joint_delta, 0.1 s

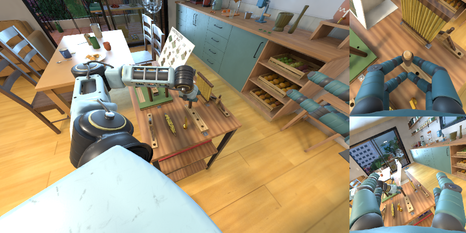R joints 40 25 -23 139 50 -63 128, 440 5 386, 58 81 -7, 73 -56 -38, 112, tips 19 -66 131, 19 66 131, -19 66 131, -19 -66 131. L joints 56 83 -60 128 -129 78 -17, 481 374 124, 52 25 -82, 44 -90 0, 14, tips 18 15 131, 19 -15 131, -19 -7 127, -19 6 127. Torso joints 645. Base. Head 49 50. Camera 103 60 540, 42 49 -77, 76 -65 0

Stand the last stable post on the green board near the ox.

L503503503501505502497486t500490496i500517493m500505497r500495497 B500500500
